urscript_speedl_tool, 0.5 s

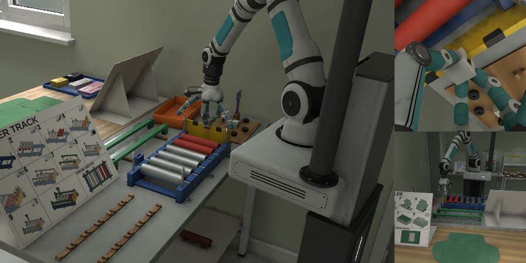R 87 638 1488, -1 100 0, 44 1 90, 25, tips 0 -19 146, 109 -35 131, 11 18 146, -11 18 146, -109 -36 131. Base. Camera 756, 3 42 91, 100 -7 0

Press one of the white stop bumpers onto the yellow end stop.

speedl(in_tool([0.000, 0.000, 0.034, 0.00, 0.00, 0.00]), a=5)
rq_move(239)
set_thumb([0.000, 0.000, 0.000])
set_index([0.000, 0.000, 0.000])
set_middle([0.000, 0.000, 0.000])
set_ring([0.000, 0.000, 0.000])
set_little([0.000, 0.000, 0.000])
set_base([0.000, 0.000, 0.000])
